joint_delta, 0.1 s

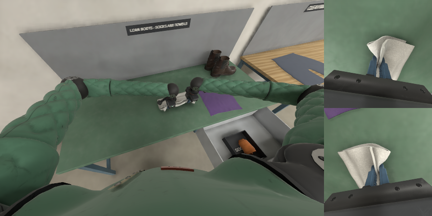R joints 61 61 -86 117 59 -71 -41, 657 -302 240, 17 3 -98, -97 -19 -17, 10. L joints 71 16 -100 106 58 -84 16, 623 -131 242, 17 3 -99, 97 19 17, 9. Torso joints 788. Base. Head -8 54. Camera 136 -15 916, 58 -8 -81, -14 -99 0

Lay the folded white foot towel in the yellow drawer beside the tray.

R500500500501499500500496 L500500499500499500500496 B500500500
